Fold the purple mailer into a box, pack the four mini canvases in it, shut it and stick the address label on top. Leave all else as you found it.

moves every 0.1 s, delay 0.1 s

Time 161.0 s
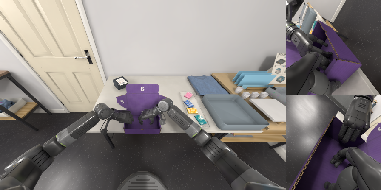C543 R505653341500600501401499510046t515518624i523580625m507578625r490540566l478539559e578615283 L471649341499593535400497503007t516468624i522446621m506447620r489451563l479459551e394608272 E500541

L499502500498499503500
Rt499493501i501499500 L500502500499499503500i500501500
Ri500499500m499501501 L500501500499499503500t501464481i500503499
Ri500499500 L501501500499499504500m500503499
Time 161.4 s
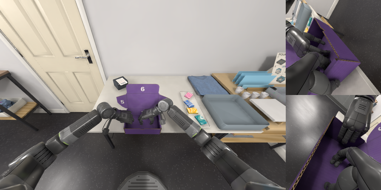C543 R505653341500600501401500510047t515517624i524579625m507578625r490540566l478539559e578615283 L471649341490593535401489502006t516465624i522444622m506445620r489451563l479459551e396608274 E500541

R504509498i500499500m499500501 L501501500499499505500t501466482m500504498
Ri500499500 L501500499499500505500
Rt500493500 L502500499500500505500m500505498r500502499
L502499500500500504500
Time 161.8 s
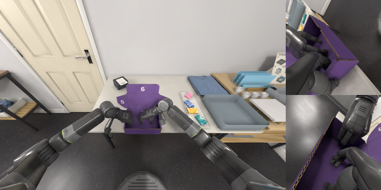C543 R505653341500600501400500510047t514516624i524578625m506577625r490540566l478539559e578615283 L470649340482592534402480502004t516462623i522443622m506444620r489452562l479459551e398607277 E500541

Lt500469483i499505498m499506498
Rm500502501 Lr500501499
Rt501495501
hold
R504492498m500503500 L503500500500499502500
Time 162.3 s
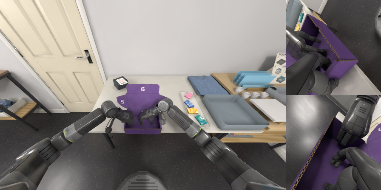C543 R505653341500600501400499510047t514515624i524577625m506577625r490540566l478539559e578615283 L470650340480592534403477502004t515462623i522442622m505443621r489453562l479459551e399607278 E500541

R503467498 L503503500501499506500
R507444498t500501500m500501500 L502505500501500508500
R519440493t500504499m500499500 L501506499500500508500
R534451490500501501500t500505499m500498500 L501508498500499508500t501470484m500508496r500501499
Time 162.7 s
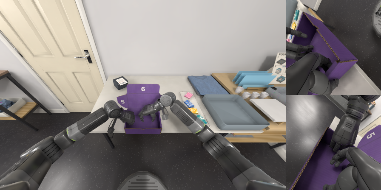C543 R507638339500600500400500510052t515512625i524577625m506580625r490540566l478539559e581611285 L471650340473590535405470502005t515462623i522442622m505443621r489454561l479459551e401607280 E500541

R547461489500503503500 L501510499500499509500
R556470489500505505500 L500507499499500507500
R559477490500506507500 L499502498t505469484i500507498m500506499r500501498
R559484493501507506500 L503500500
